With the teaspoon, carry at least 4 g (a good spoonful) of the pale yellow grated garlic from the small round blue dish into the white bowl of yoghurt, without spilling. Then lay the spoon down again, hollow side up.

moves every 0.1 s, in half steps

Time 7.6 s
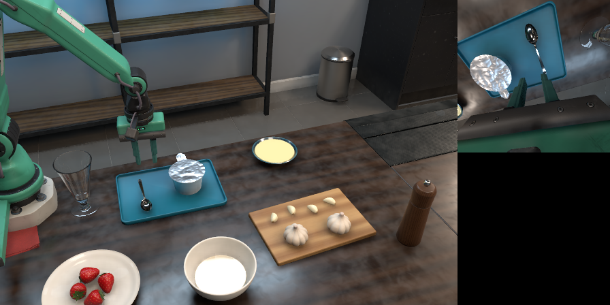C537 R443682482501600500402501479030

R460578488498468501500
R474560492498480501500
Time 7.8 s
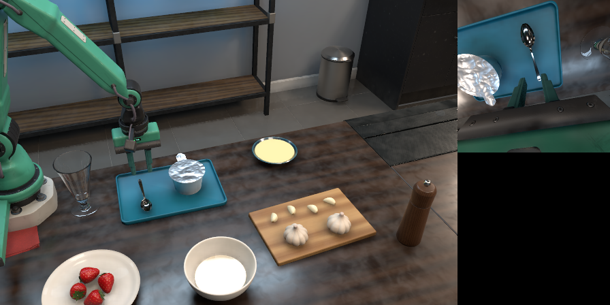C537 R440688481500600500405500470030

R485542494500488500500
R492524496500494500500
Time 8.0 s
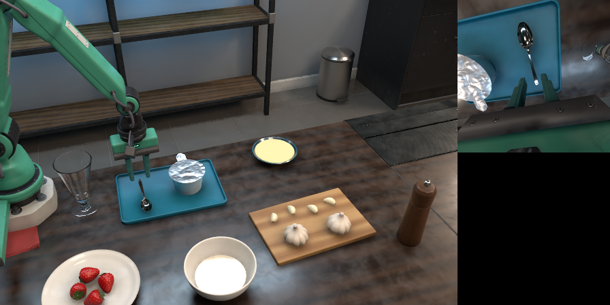C537 R439692480500600500406500467030

hold
hold
